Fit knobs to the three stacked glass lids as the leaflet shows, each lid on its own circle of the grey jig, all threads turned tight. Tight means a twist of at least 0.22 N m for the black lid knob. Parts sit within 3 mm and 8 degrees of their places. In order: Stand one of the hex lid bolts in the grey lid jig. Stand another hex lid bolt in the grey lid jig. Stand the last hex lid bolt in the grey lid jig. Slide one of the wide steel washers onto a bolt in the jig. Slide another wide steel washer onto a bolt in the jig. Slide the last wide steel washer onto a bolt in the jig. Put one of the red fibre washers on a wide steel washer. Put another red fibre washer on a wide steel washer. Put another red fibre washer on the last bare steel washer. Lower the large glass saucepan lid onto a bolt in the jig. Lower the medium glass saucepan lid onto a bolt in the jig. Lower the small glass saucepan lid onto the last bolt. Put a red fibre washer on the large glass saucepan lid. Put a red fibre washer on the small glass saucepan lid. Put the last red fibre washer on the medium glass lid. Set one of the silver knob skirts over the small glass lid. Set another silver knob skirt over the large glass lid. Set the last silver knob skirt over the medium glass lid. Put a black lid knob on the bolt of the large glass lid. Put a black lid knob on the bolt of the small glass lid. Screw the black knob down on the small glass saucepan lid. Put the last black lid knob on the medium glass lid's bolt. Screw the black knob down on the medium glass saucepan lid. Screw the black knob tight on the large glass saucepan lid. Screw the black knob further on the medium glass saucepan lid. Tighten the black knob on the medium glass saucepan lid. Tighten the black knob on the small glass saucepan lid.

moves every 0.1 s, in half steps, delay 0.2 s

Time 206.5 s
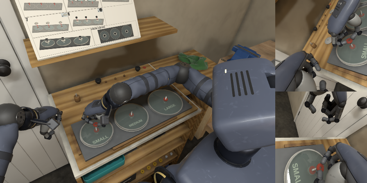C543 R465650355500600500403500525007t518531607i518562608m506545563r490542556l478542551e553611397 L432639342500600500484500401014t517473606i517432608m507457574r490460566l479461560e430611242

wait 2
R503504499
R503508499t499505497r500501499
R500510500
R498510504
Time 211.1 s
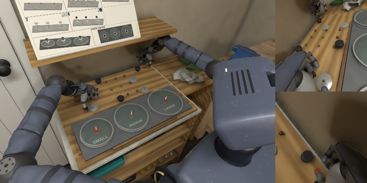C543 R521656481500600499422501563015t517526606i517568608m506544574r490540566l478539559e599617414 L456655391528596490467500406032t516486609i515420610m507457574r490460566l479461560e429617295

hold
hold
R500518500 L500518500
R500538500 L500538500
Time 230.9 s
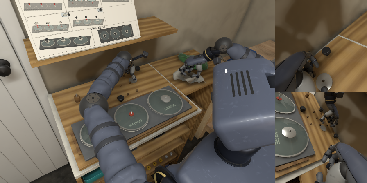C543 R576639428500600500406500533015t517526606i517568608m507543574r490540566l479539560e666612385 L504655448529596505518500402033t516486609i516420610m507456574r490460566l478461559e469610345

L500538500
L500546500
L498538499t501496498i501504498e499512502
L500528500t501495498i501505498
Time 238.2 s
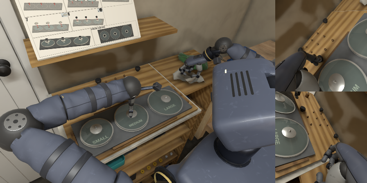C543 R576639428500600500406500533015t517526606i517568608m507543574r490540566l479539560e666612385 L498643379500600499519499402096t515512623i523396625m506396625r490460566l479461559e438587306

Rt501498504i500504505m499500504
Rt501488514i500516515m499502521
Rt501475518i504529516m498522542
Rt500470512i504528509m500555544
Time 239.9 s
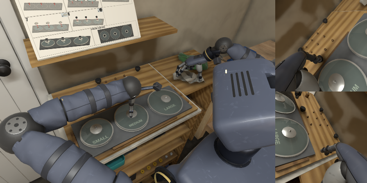C543 R576639428500600500406500533096t515488623i524605625m506606626r490540566l479539560e666612385 L498643379500600500519500402096t515512623i523396625m506393625r490460566l479461559e436597308

Le498568514
Le503568517
L500502500e506570516
Le506546511
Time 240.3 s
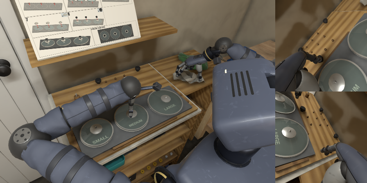C543 R576639428500600500406500533096t515488623i524605625m506606626r490540566l479539560e666612385 L498643379500600500519500402096t515512623i523396625m506393625r490460566l479461559e435611311

hold
L500498500502500501500
hold
hold
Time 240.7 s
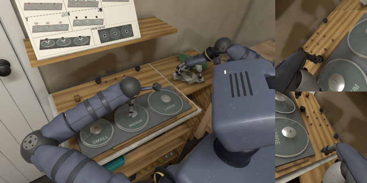C543 R576639428500600500406500533096t515488623i524605625m506606626r490540566l479539560e666612385 L498643379500600500519500402096t515512623i523396625m506393625r490460566l479461559e436617313

hold
hold
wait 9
L493502510500498500500t500499500i500501500m500502500
R496500498t500510502i500495501m500496500 L484504521500496500500t500491501i500510500m500510500
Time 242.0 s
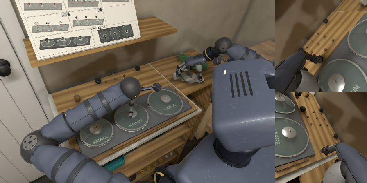C543 R576639428500600500406500533096t515488623i524605625m506606626r490540566l479539560e666612385 L498643379500600500519500402096t515512623i523396625m506393625r490460566l479461559e436617313

R478502495500496500500t500517502i500487501m500488500 L475506532500494500500t500486501i500510500m500512500
R457506489500490500500t499516501 L468508543500494500500t499485501i500508499m500512500
R428512481500482500500t499511500m500489500 L460510555500492500500t499488500i500509499m500512500
R401516476500478500500t500510500i500493499m500488500 L451512566500490500500t500487500i500512500m500512500
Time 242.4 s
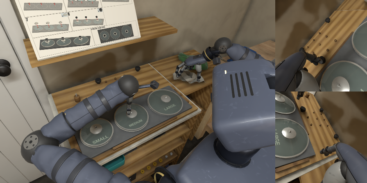C543 R574639427500600500405500532088t516497625i523598627m506601626r490540566l479539560e665612386 L495644383500600500521500402084t516503624i523406626m506402625r490460566l479461559e436618313

R384518470500474500500t500506500i500490500m500488500e421502563 L441514579500486500500t500489500i500512500m500512500
R376520469500472500500t500505500i500489500m500488500e408500564 L435514587500484500500t500495500i500505500m500505500
R374518468502472501500t500503500i500496500m500495500 L434514589502486501500t500497500i500504500m500505500
R375520466502472501500i500496500m500496500 L438514586502486501500t500501500i500501500m500501500
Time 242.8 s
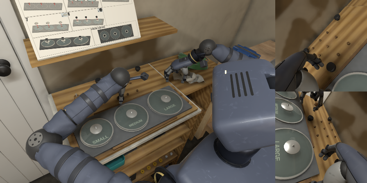C543 R551643421501600500401501514057t515511625i523584626m506583626r490540566l479539560e647613401 L483647400500600499530499405052t515486625i523420625m506419626r490460566l479461559e439619318

R375520466499472502500t500503500i500496500 L444514576502486501500t500496499i500503500m500503499r500500499
R375518466499472502500t500503500e379506536 L451512566502488501500t500499500i500501500m500501500r500500501e524496530
R377518467502472501500t500504499m500497499r500500499e379504525 L457514557502490501500t500495500i500503500m500503500r500500499e523496528
R377518467502472501500t500502500m500499500r499500500e375506515 L460516555504490502500t500498500i500501500m500501500r500500501e525500528
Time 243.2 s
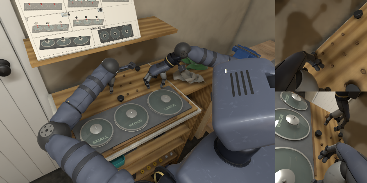C543 R524647415501600499400501493049t515514625i523578626m506578626r490540566l479539560e622615412 L470650417500600499539499408047t515484624i523423625m506422625r490460565l479461559e445619325

R382520469501474503500r500500501e379510505 L460514556502490501500t500501500i501500500e530496531
R392520472499476502500t500499500r500500501e388510496 L456508559502490501500t500502500
R416516478499480502500 L460500555502492501500i500499500
R441512485501486503500 L468498547502492501500
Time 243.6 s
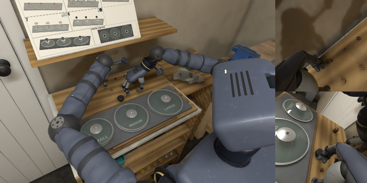C543 R498651408501600500404501473045t515517625i523577626m506577626r490540566l479539560e596616413 L461653429500600499546499411044t515482624i524424625m506423625r490460566l479461559e452618332

R470506493 L476498535502494501500
L484500526502496501500
L492500514
R502500501500500500500
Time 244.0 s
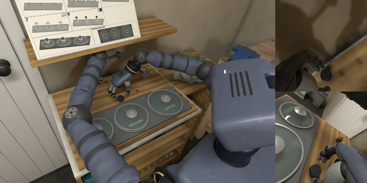C543 R487653405500600500406500465046t515516624i523577626m506577626r490540567l479539560e587618412 L454653438500600499550499414045t515483624i523423625m506423625r490460566l479461559e459616338

hold
hold
R500512500 L502514501
R500524500t500504500i500495500m500495500 L502526501t500496500i500504500m500504500
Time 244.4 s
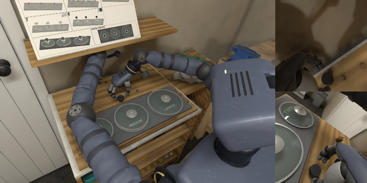C543 R487654405500600500406500465046t515516624i523577626m506577626r490540567l479539560e587618412 L454653440500600500551500414045t515483624i523423625m506423625r490460566l479461559e460616339

R500526500t500505500i500494500 L502528501t500495500i500505500
R500518500t500505500i500494500m500494500 L500518500t500495500i500505500m500504500
R500510500t500504500i500494500m500494500 L500508500t500496500i500505500m500504500
Rt500504500i500494500m500494500 Lt500496500i500505500m500504500
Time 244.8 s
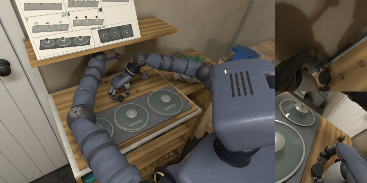C543 R487658405500600500406500465037t515520624i523572626m506573626r490540567l479539560e587620412 L454658440500600500551500414038t515480624i523427625m506426625r490460566l479461559e460619338

Rt500504500i500494500m500494500 Lt500496500i500505500m500504500
Rt500504500i500493500m500494500 Lt500496500i500505500m500504500
Rt500501499i500498499m500499499 Lt500501500i501500500m500504500
R500498500t500506499i500497499m500498499r500500499l500500499 L500498500m500504500
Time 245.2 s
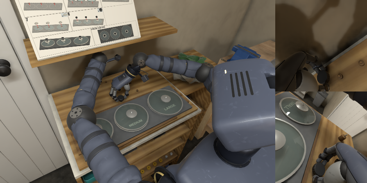C543 R487659405500600500406500465028t515523625i524566626m506566626r490540567l479539560e587620412 L454659440500600500551500414029t515476624i524432626m506431625r490460566l479461559e460619338

R502490501t501512498i499496498m500497498r500500497l500500497 L501490498t500498500i500502500m501500500
R504480500t501513497i499494498m500495498l501500497 L501482494t500492498i499504499m500500499r500500499
R521474498500496500500r500500497 L503476477t501490498i499505499m500501499r500500497l500500498
R539472496500490500500t501512497i499493498m500494498r500500497l501501498 L507478455500502500500t501493499i499504499
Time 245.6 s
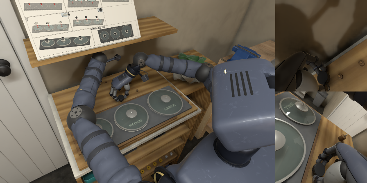C543 R488657406500600500406500465027t515524624i524565626m506565625r490540564l479539558e587619412 L454657440500600500551500414029t515477625i524433626m506433625r490460566l479461559e459618338

R566474494500484500500r500500497l501500498 L509484425500504500500t501493499i499505499m500503499r500500497l501500497e432506437
R592476495500480500500t501512498r500500497l500500498 L512490400500506500500t501492499m500504499r500500497e422508419
R610476494499476502500r500500497l500500498 L516484386500506500500t501491498i499506499r500500497l501499497e425504412
R617474493497474501500 L518474381500508500500t501490498m500504499r500500497e434498412
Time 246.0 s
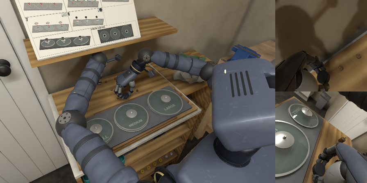C543 R496652405500600500409500459026t515524624i524565625m506565625r490540561l479540555e594618413 L455654431500600501549501413027t515475624i524433626m506433625r490460563l479461557e450619331

R621474493498474499500r500501497l500501498e597496493 L517476378498508499500t501488497i499507498r500500497l500500498
R619474494498474499500e591492488 L517478378498508499500r500499497l500500498
R613474493498474499500e589492483 L517482378498508499500
R602480493498476499500r500501499l500501499 L518482377498508499500m500505498r500499498l500499499
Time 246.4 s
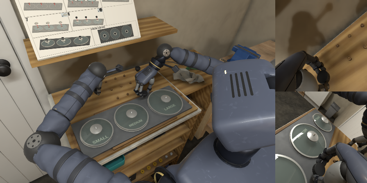C543 R523646403498600500419499441026t515524624i524565625m506565625r490540558l479540552e620618412 L459649403499600502544502410026t515474624i524433626m506433625r490460559l479461553e433619307

R579488496498482499500 L516482376498506499500
R556498497499488497500 L517482378499506497500
R529502498499494497500r499501499 L516484386499508497500m500504499r500499499l500499499
L513486396498508499500
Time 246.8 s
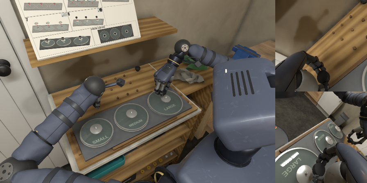C543 R542643402498600499429498430026t515524624i524565625m506565625r490541557l478541551e633617408 L462645377499600502540503408026t515474624i524433625m506434625r490459557l479460552e427618286

L510494419
R499500502 L507500444r499498499
L504502471498502499500
hold
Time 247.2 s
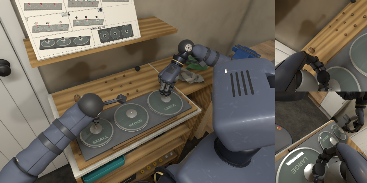C543 R545643402499600499430499429026t515524624i524565625m506565625r490542556l478541551e633618408 L465643357499600503536503407026t515474624i524433625m506434625r490458556l478459551e425617270

hold
L500500500498500499500
hold
hold
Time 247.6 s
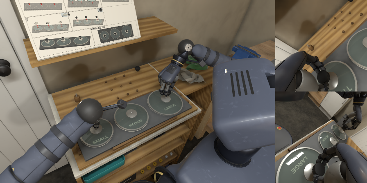C543 R545643402499600499430499429026t515524624i524565625m506565625r490542556l478541551e633618408 L465643355499600502535502406026t515474624i524433625m506434625r490457556l478459551e425617269

R499504497503500499500 L502500501501500498500
R500508496 L502502501502500496500
R500510496503500499500 L501504498502500495500
R499510497503500499500 L500506496502500495500
